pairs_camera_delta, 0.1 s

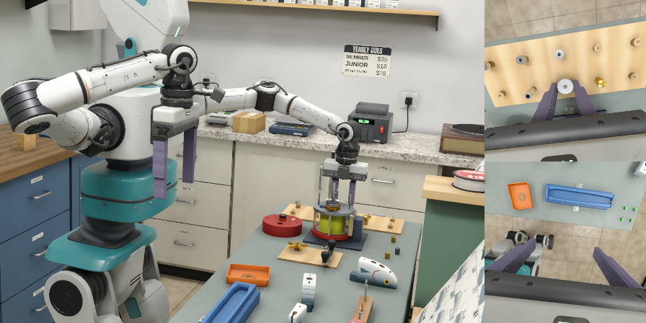R -140 48 1409, -5 97 23, -33 20 -92, 128. L 303 162 2082, -6 97 23, 95 12 -28, 35. Base. Camera 654, 5 -97 -23

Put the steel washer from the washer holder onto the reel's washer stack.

L: position x=+1 y=-11 z=-3 grip=-4 | base forward=+0 left=+0 turn_left=+0.0
